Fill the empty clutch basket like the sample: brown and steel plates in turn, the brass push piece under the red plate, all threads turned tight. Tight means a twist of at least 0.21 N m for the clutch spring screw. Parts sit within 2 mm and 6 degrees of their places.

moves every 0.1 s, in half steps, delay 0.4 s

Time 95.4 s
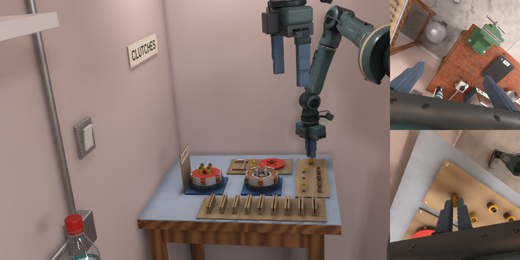C518 R593673666499600501555501416009e621549668 L541551465500600500519500402110e612516448

R424446442
R414452438
R410462433
R407468433
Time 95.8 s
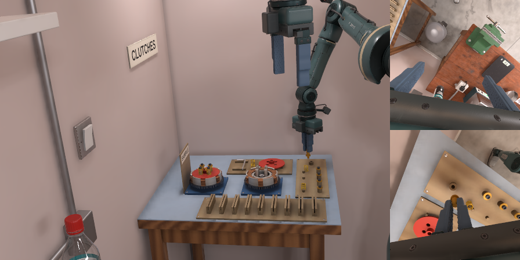C518 R583662659499600501555502416009e623544667 L541551465500600500519500402110e612516448

R407480433
R407490430
R411502435501500501500
R419510444
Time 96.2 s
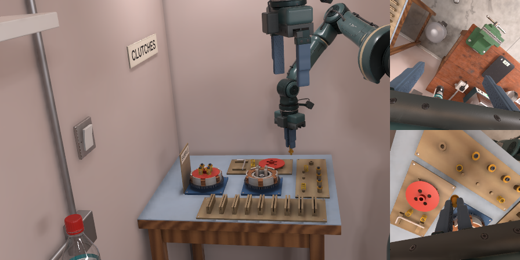C518 R566654646500600501555501416009e620553669 L541551465500600500519499402110e612516448

R441514456
R463512468
R482508484
hold
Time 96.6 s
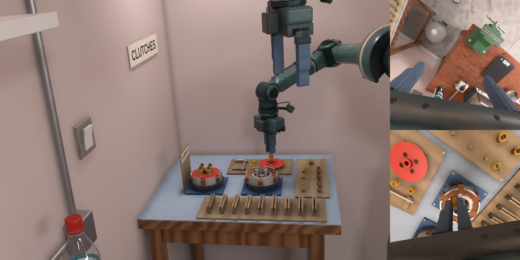C518 R547654632500600501555501416009e612587667 L541551465500600500518499402110e612516448

hold
hold
R500512500499500501500
R500524500496500504500
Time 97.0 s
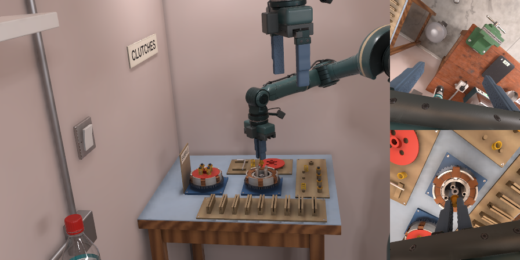C518 R542656628499600501555501416009e608595663 L541551465500600500519500402110e612516448

R500528500496500504500
R500522500498500504500
R500520500
R500516500
R500516500
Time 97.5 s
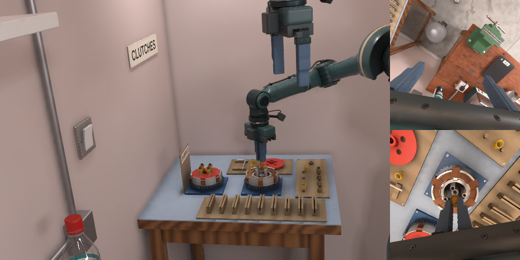C518 R542660628497600499555501416009e609596663 L541551465500600500519500402110e612516448

R500514500500500500510
R500508500500500500504
hold
hold
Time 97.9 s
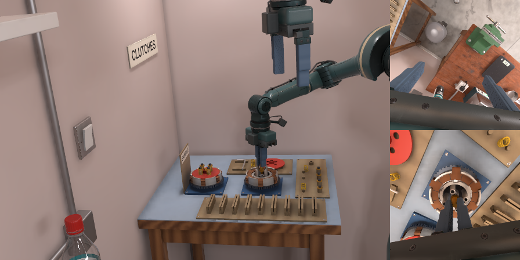C518 R542663628496600499555501416009e610597663 L541551465500600500519500402110e612516448

hold
hold
R499504501500500500500
hold
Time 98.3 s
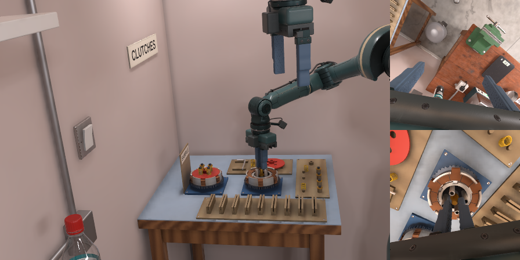C518 R542664628497600499555501416013e610597663 L541551465500600500519500402110e612516448

hold
R503488506500502500500
R508474517500508500540
R522476545500524500540
R535492571501540499540
R538508590500548497540
R536522597499552499540
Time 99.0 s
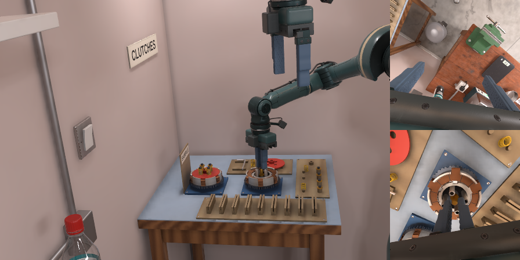C518 R542662629497600498554500416013e611595664 L541551465500600500519500402110e612516448

R532530598500552497540
R528536593500550497540
R523538582500544497540
R517534566501538499540
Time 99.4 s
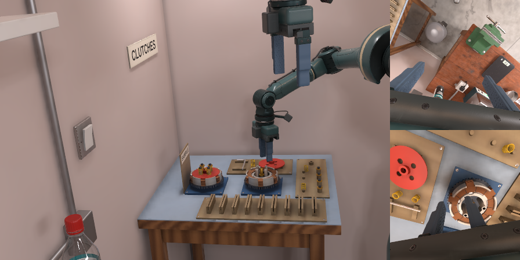C518 R549662645497600499526500403045e616576670 L541551465500600500519500402110e612516448

R511526544501526499533
R507518529501518499500
R505510514
R501504504500502500500
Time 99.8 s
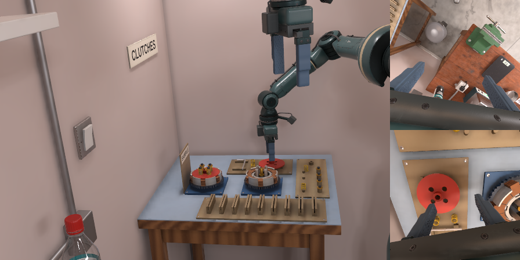C518 R555670665499600500490499400081e617572670 L541551465500600500519500402110e612516448

hold
hold
R500498500
hold
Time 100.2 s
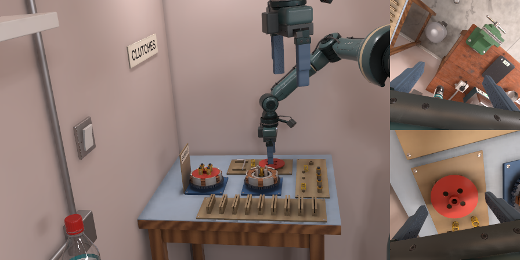C518 R556673670499600500479500402110e617574670 L541551465500600500519500402110e612516448

R500502500
R500514500
R497526500
R497528500
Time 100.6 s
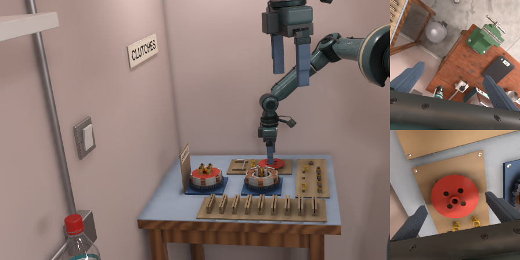C518 R556673670499600500479500402110e617573670 L541551465500600500519500402110e612516448

R499524501
R499514501
R500508500
hold
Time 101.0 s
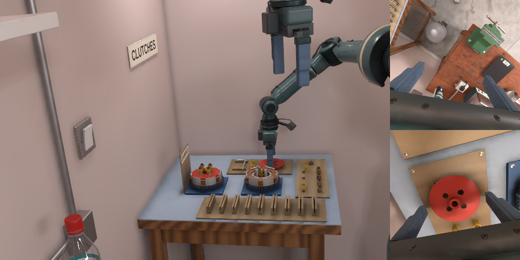C518 R556678670499600500479500402110e617579670 L541551465500600500519500402110e612516448

hold
R500500500500500500460
R500500500500500500460
R500500500500500500460
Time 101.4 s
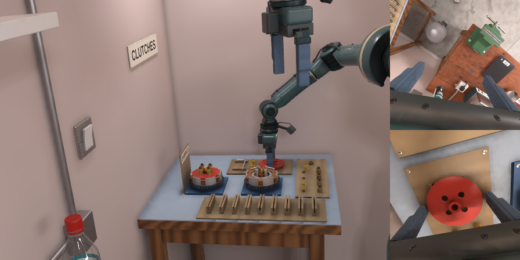C518 R556679670499600500479500402110e618581669 L541551465500600500519500402110e612516448

R500500500500500500490
R500496500500500500490
R497482497500500500490
R496464490
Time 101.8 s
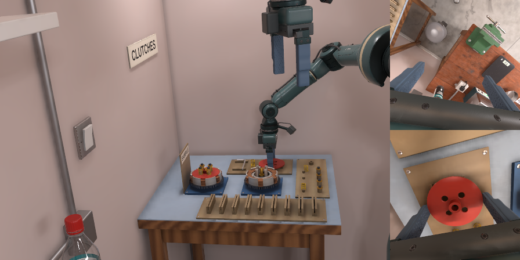C518 R556679670499600500479500402099e618581669 L541551465500600500519500402110e612516448

R489448467
R480440440
R473442422
R470450414
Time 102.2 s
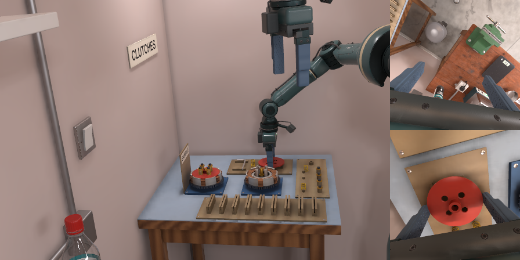C518 R555676669499600500479500402099e617578670 L541551465500600500519499402110e612516448

R468462405
R467474401
R468490408
R471502418501500501500
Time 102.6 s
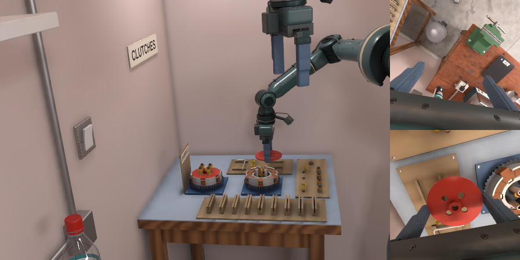C518 R550663654499600500479500402099e616577670 L541551465500600500519499402110e612516448

R480510440
R488508463
R494504481
hold
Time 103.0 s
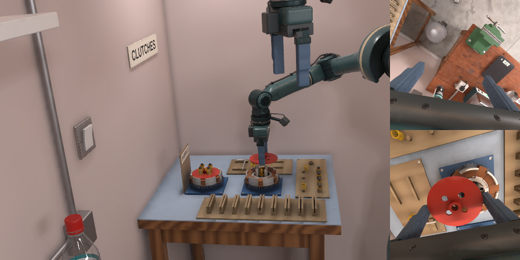C518 R543661634499600500479500402099e611594664 L541551465500600500519499402110e612516448

hold
hold
hold
R500502500
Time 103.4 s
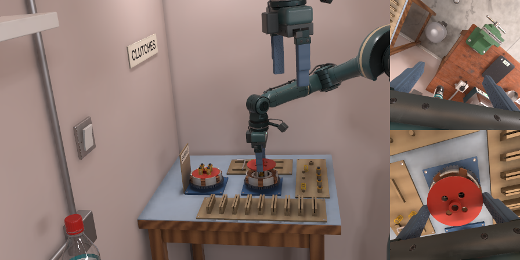C518 R542662628499600500479500402099e609599662 L541551465500600500519500402110e612516448

R500506500
R500510500499500499500
R500510500
R501510499
R501510499
R500512500
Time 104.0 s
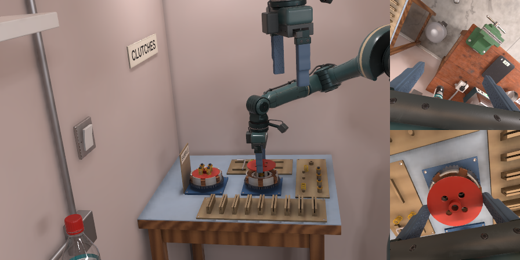C518 R541663628500600500479500402099e609599661 L541551465500600500519500402110e612516448

R500512500
R501512501
R501510501
R500510500
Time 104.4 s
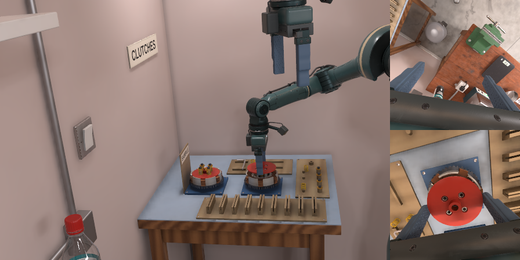C518 R541666628500600500479500402099e609601661 L541551465500600500519500402110e612516448

R500510500
hold
hold
hold
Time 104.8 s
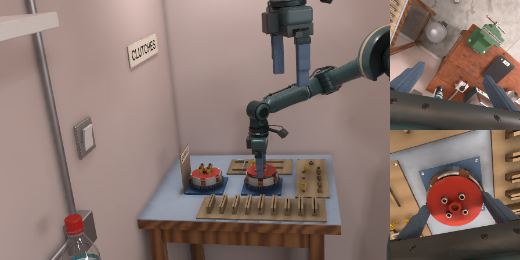C518 R542668628500600500479500402099e609602661 L541551465500600500519500402110e612516448

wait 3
R500498500
hold
hold
R500500500500500500510
R500500500500500500507
hold
hold
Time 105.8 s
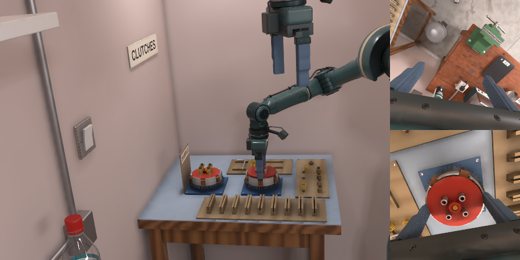C518 R542668628500600500479500402099e609602660 L541551465500600500519500402110e612516448

hold
hold
R500478500
R504458499500496500500
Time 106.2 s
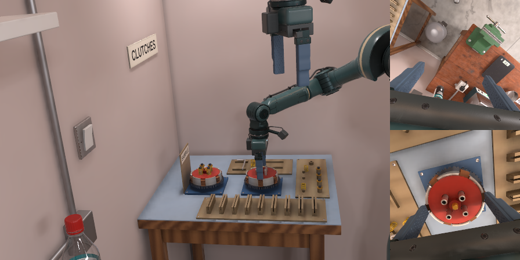C518 R542668628500600500479500402106e609602660 L541551465500600500519500402110e612516448

R524464494500476500500
R553482487500454500460
R570496482500440500460
R580504478499436499460
R580510476499436499460
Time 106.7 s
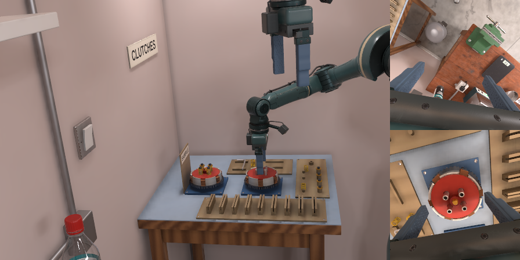C518 R544662628500600500486500401106e610598663 L541551465500600500519500402110e612516448

R578514473500436500460
R569522472500438500460
R557528473499436499460
R539530475499438499500
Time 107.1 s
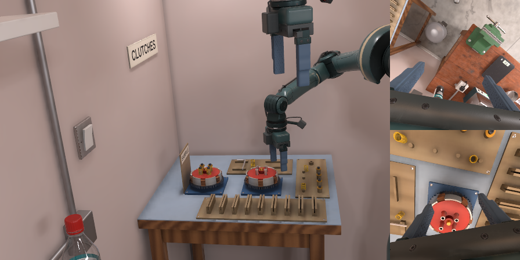C518 R562663622499600500539501408070e616585668 L541551465500600500519500402110e612516448

R524530479500442500500
R512524484499452501500
R505518487500464500500
R502508493500482500500
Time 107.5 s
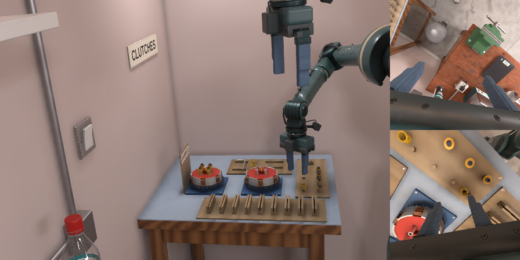C518 R573669617499600500577501436034e617583669 L541551465500600500519500402110e612516448

hold
hold
hold
R500514500
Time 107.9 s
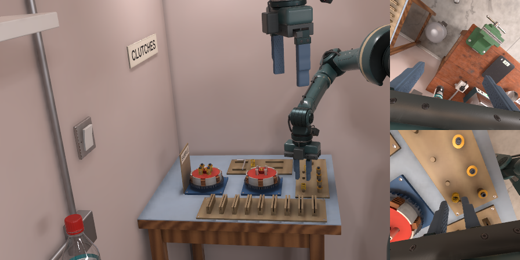C518 R574672614499600500589501455026e617587668 L541551465500600500519500402110e612516448

R500526500
R500526500
R499520501
R500514500
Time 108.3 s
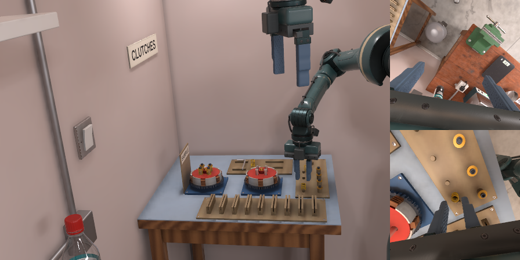C518 R574674614499600500589501454026e618588668 L541551465500600500519500402110e612516448

R500508500500500500474
hold
hold
hold
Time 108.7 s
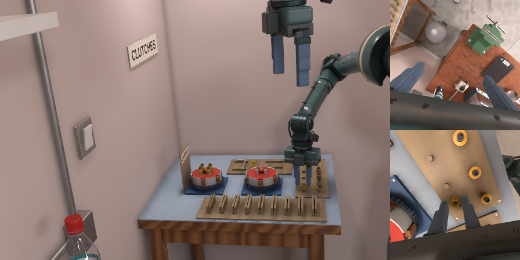C518 R574678614499600500589501454025e618592667 L541551465500600500519500402110e612516448

R500496500
R499480501
R493458507500504500500
R475436520500516500500
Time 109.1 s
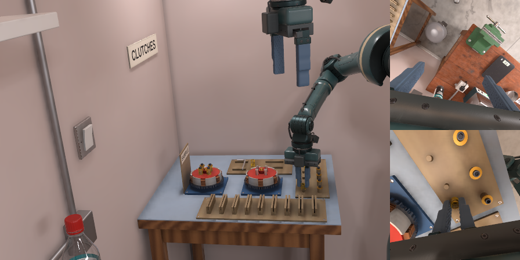C518 R574679614499600500589501454015e618592667 L541551465500600500519500402110e612516448

R453424535500528500500
R430428545500538500500
R418442550500544500500
R414468548500544500500
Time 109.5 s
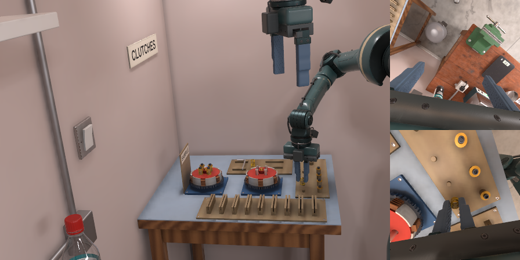C518 R571668617499600500585501447015e617585669 L541551465500600500519500402110e612516448

R419494541500540500500
R438508530500530500500
R459510518501518499500
R480508508503508500500
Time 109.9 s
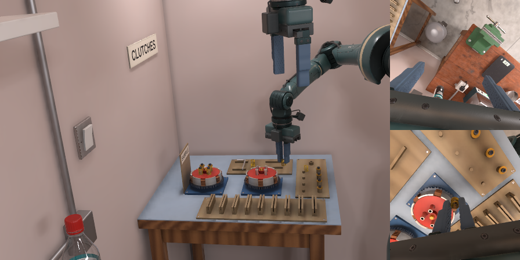C518 R555658627499600500567501426015e615582669 L541551465500600500519500402110e612516448

R494504503501502501500
hold
hold
R500502500
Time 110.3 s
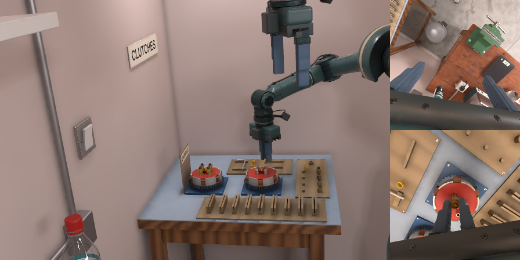C518 R546659631500600500554500416015e612592665 L541551465500600500519500402110e612516448

R500508500
R500518500
R500524500
R501526499
R500524500500500500510
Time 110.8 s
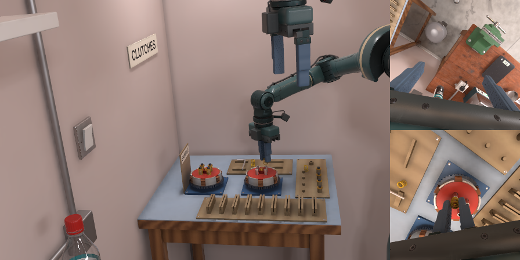C518 R546659631499600500554501416015e612592665 L541551465500600500519500402110e612516448

R500514500500500500504
hold
hold
hold
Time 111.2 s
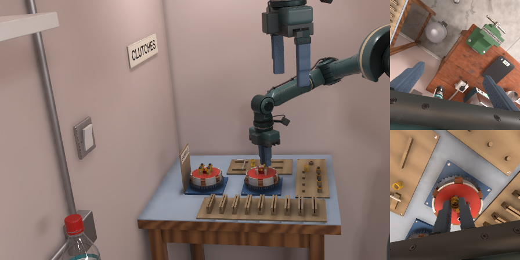C518 R546665631499600500554500416015e612595664 L541551465500600500519500402110e612516448

hold
R504482502500498500500
R511466506500494500507
R539474522500478500500
R568494536500460500500
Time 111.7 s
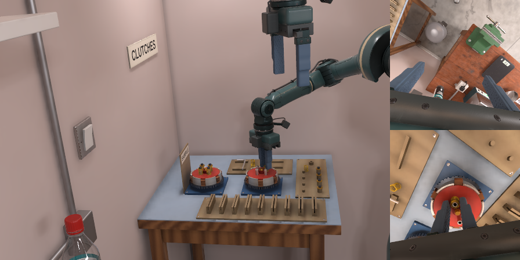C518 R546666631499600500554501416019e612595664 L541551465500600500519500402110e612516448

R584510545499450499500
R591522547499446499500
R593530548500448500500
R588534547499450501500
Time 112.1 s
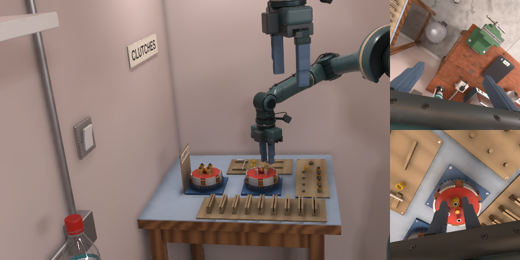C518 R554661636499600501567501426026e616580669 L541551465500600500518500402110e612516448

R579534542497456500500
R566530534499464499500
R547522525500474500500
R529512517500484500500
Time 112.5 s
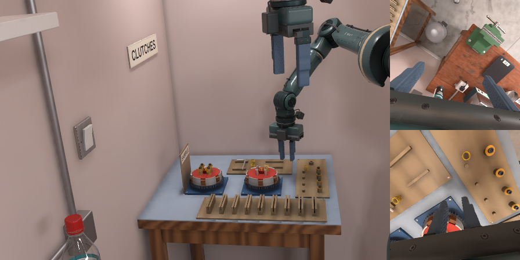C518 R574667646499600500591501458026e616554668 L541551465500600500519500402110e612516448

R515506508500492500500
hold
hold
hold
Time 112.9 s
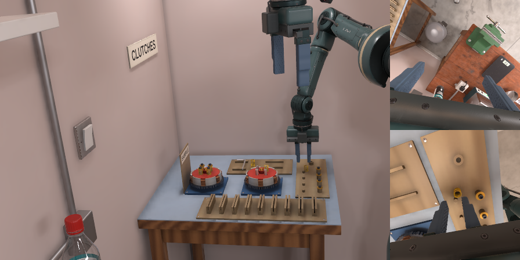C518 R584672652499600500597501477026e615551667 L541551465500600500519500402110e612516448

hold
R497514500
R497526500
R500526500
R499520501
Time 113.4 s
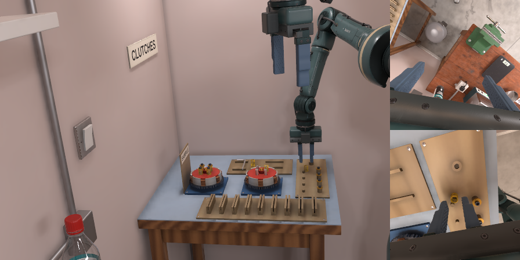C518 R585673652499600500598501479026e615550667 L541551465500600500519500402110e612516448

R499512499
R500506500500500500474
hold
R500502500
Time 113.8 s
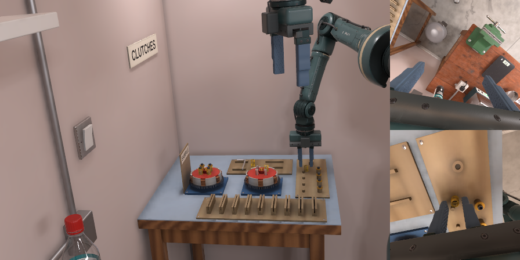C518 R585678652499600500598501479026e616556669 L541551465500600500519500402110e612516448

hold
R500498500
R497480497500498500500
R489460494500494500500
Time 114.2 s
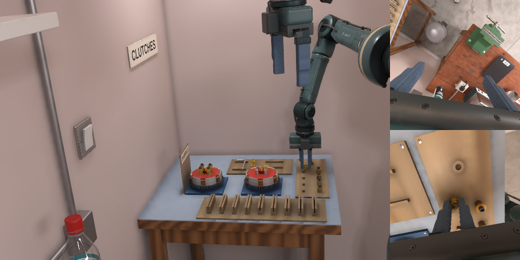C518 R585678652499600500598501479014e616557669 L541551465500600500519500402110e612516448

R466444477500482500500
R441434462500468500500
R423438448500458500500
R415446442500452500500
R417462441500452500500
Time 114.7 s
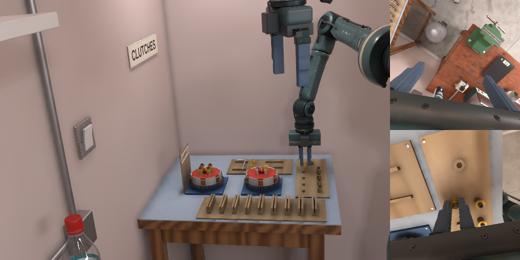C518 R583673651499600500598501482014e615551667 L541551465500600500519500402110e612516448

R422474447500456500500
R427486453500460500500e508670503
R427498453501462501500e491676478
R430506450501462501500e465642459
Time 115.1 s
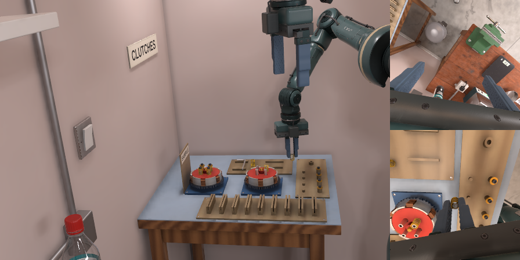C518 R566660639499600500599501515014e615559669 L541551465500600500519500402110e612516448

R448510461500470500500e465590461
R470510476501482501500
R488506489
R497502497500498500500
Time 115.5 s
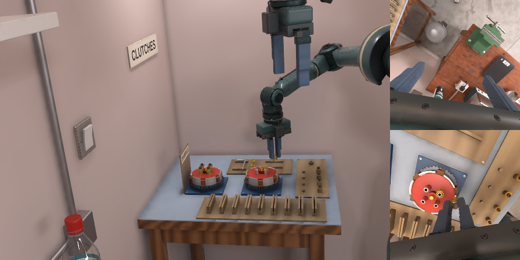C518 R548658627499600500588501547014e613594665 L541551465500600500518499402110e612516449

hold
hold
hold
hold
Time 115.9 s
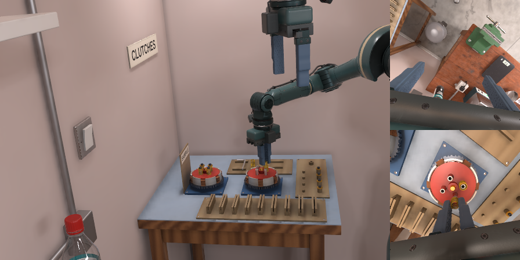C518 R544659624499600500584501555014e609599662 L541551465500600500519500402110e612516449

R501502501
hold
R500500503
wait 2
R501504499
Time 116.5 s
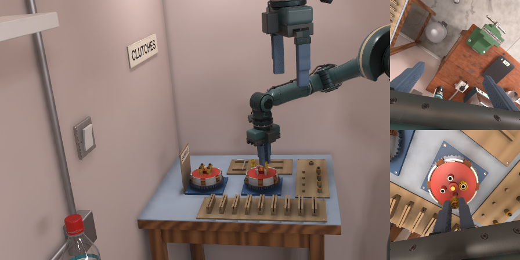C518 R544659624499600500584501555014e610599662 L541551465500600500519500402110e612516449

R501510499
R501518499501500501500
R500524500
R499526499
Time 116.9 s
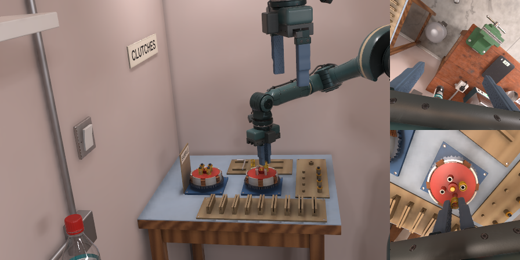C518 R544659624499600500584501554014e610599662 L541551465500600500519500402110e612516449

R500524500500500500510
R500514500500500500505
hold
hold
